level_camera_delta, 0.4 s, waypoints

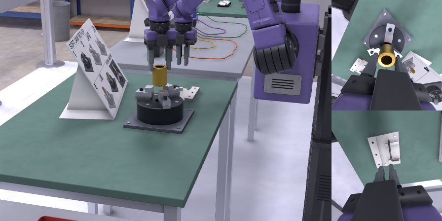R 70 578 2014, 0 100 0, -97 0 25, 17. L -16 517 1743, 0 100 0, -96 0 -26, 50. Base. Camera 708, 0 36 93, 100 -1 0

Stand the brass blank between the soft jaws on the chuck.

R501500500 L503506498500500500490 B500500500
